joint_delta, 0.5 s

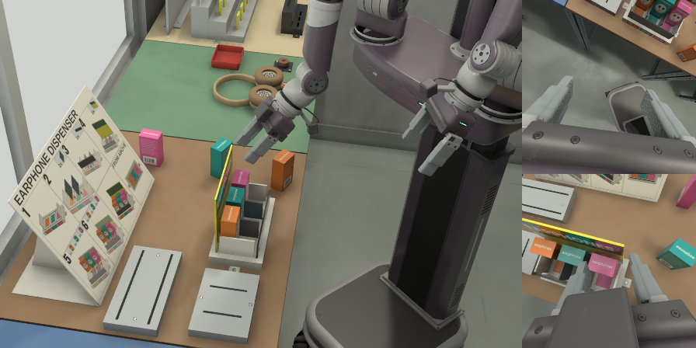R joints -16 20 52 101 42 -34 -7, 469 -156 1000, 60 -22 -77, -33 -94 0, 56. L joints 19 -8 15 144 60 22 77, 328 205 1164, 38 -21 -90, -48 -88 0, 94. Torso joints 850. Base. Camera 1243 855 1958, -49 -60 -63, -80 60 5

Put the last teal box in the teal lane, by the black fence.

R673419561514047513579500 L499500500500500499501500 B500500500
